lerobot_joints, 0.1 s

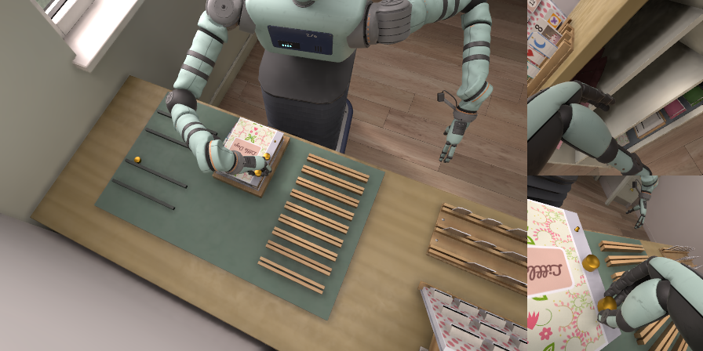R joints 73 32 -33 86 -127 116 87, 522 -41 854, -1 0 -100, -39 92 0, 15, tips 11 26 105, 17 53 107, 3 53 105. L joints -50 49 37 125 85 -46 1, 247 505 720, -1 0 -100, -100 0 1, 81, tips 13 10 103, 18 -89 104, 3 -90 105. Torso joints 136. Base. Camera 886 181 1832, -34 -19 -92, -26 96 -10
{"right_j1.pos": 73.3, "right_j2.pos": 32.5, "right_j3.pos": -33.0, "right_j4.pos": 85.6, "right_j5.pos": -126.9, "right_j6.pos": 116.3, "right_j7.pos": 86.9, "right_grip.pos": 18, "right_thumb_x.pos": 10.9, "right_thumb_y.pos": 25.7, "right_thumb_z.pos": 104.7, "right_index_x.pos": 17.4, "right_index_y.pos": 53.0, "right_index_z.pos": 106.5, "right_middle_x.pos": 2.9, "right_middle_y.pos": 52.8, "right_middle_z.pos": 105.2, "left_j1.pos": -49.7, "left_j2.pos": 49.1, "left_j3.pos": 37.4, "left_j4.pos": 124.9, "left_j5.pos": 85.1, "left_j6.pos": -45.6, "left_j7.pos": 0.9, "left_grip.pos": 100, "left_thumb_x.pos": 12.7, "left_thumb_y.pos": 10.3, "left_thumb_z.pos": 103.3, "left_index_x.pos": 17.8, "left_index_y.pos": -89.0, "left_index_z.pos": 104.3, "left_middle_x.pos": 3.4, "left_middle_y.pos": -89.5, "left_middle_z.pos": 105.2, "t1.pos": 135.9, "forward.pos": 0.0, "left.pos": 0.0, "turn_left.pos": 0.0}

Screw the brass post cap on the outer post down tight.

{"right_j1.pos": 65.1, "right_j2.pos": 31.2, "right_j3.pos": -25.3, "right_j4.pos": 98.4, "right_j5.pos": -139.9, "right_j6.pos": 110.5, "right_j7.pos": 115.2, "right_grip.pos": 0, "right_thumb_x.pos": 14.6, "right_thumb_y.pos": 38.1, "right_thumb_z.pos": 101.5, "right_index_x.pos": 17.2, "right_index_y.pos": 42.3, "right_index_z.pos": 103.5, "right_middle_x.pos": 3.5, "right_middle_y.pos": 48.7, "right_middle_z.pos": 103.8, "left_j1.pos": -49.7, "left_j2.pos": 49.1, "left_j3.pos": 37.4, "left_j4.pos": 124.9, "left_j5.pos": 84.9, "left_j6.pos": -45.6, "left_j7.pos": 1.1, "left_grip.pos": 100, "left_thumb_x.pos": 12.7, "left_thumb_y.pos": 10.3, "left_thumb_z.pos": 103.3, "left_index_x.pos": 17.8, "left_index_y.pos": -89.0, "left_index_z.pos": 104.3, "left_middle_x.pos": 3.4, "left_middle_y.pos": -89.5, "left_middle_z.pos": 105.2, "t1.pos": 135.9, "forward.pos": 0.0, "left.pos": -0.2, "turn_left.pos": 0.0}
